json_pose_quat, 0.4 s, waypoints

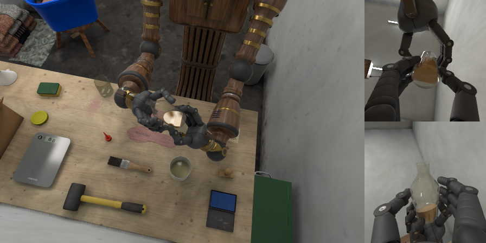R 651 -56 401, 37 74 56, 93 -26 -27, 53, tips 0 -37 145, 23 34 147, 0 34 147, -23 39 147. L 649 -24 362, -7 -69 72, 99 -11 0, 50, tips 0 36 144, 23 -17 146, 0 -32 147, -23 -27 147. Camera 916 24 936, -42 -4 -91, -20 98 4
{"right": {"position": [0.651, -0.056, 0.401], "rotation": [0.580, -0.432, -0.177, -0.667], "gripper": 0.053, "thumb": [0.000, -0.037, 0.145], "index": [0.023, 0.034, 0.147], "middle": [0.000, 0.034, 0.147], "ring": [-0.023, 0.039, 0.147]}, "left": {"position": [0.649, -0.024, 0.362], "rotation": [0.618, 0.277, 0.250, -0.693], "gripper": 0.050, "thumb": [0.000, 0.036, 0.144], "index": [0.023, -0.017, 0.146], "middle": [0.000, -0.032, 0.147], "ring": [-0.023, -0.027, 0.147]}}

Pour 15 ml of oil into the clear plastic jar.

{"right": {"position": [0.652, -0.057, 0.401], "rotation": [0.580, -0.433, -0.175, -0.667], "gripper": 0.052, "index": [0.023, 0.026, 0.147], "middle": [0.000, 0.033, 0.147], "ring": [-0.023, 0.033, 0.147]}, "left": {"position": [0.650, -0.026, 0.363], "rotation": [0.617, 0.277, 0.249, -0.693], "gripper": 0.035, "thumb": [0.000, 0.017, 0.140], "index": [0.023, -0.009, 0.144], "middle": [0.000, -0.022, 0.144], "ring": [-0.023, -0.013, 0.143]}}
